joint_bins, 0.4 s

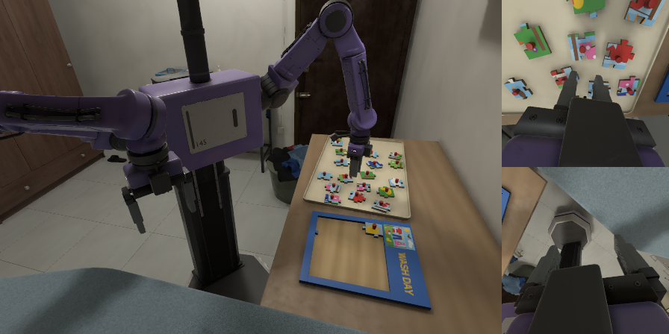R joints 155 63 42 127 86 104 -161, 381 -248 295, 0 0 -100, 0 -100 0, 94. L joints 149 20 -41 129 31 -19 -42, 285 468 78, 1 -1 -100, 40 -92 1, 30. Torso joints 751. Base. Camera 858 -318 649, -75 43 -50, 53 84 -7

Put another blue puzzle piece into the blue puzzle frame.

128 128 128 128 128 128 128 255 149 160 59 121 150 121 150 81 128 128 128 128
